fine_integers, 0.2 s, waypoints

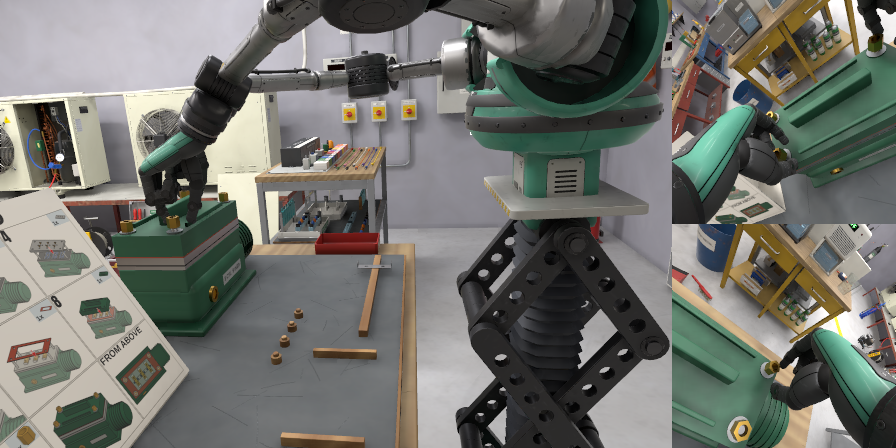R 655 -33 201, -1 -1 -100, 100 4 -1, 13, tips 15 27 124, 15 67 126, 7 43 74, -10 40 66, -22 39 60. L 578 170 200, -1 0 -100, -100 -5 1, 12, tips 16 -28 125, 15 -66 126, 6 -43 74, -10 -40 66, -22 -39 60. Base. Camera 213 852 374, 16 -95 -27, -99 -15 -6
65489,-3349,20144,21703,22700,-226,1252,1479,2748,12426,1516,6650,12559,657,4349,7442,-976,4032,6611,-2156,3934,5960,57767,17034,20043,22681,-21654,-25,1211,1563,-2768,12461,1521,-6630,12575,613,-4328,7393,-980,-4028,6611,-2160,-3890,5987,0,0,0

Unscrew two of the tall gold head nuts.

65767,-1746,20265,21669,22668,-168,1162,1463,2675,12416,1499,6549,12573,645,4359,7374,-978,4015,6556,-2151,3867,5986,58037,18642,20174,22679,-21648,0,1128,1463,-2768,12462,1525,-6623,12569,573,-4347,7314,-991,-4086,6537,-2141,-3891,5996,-26,35,4
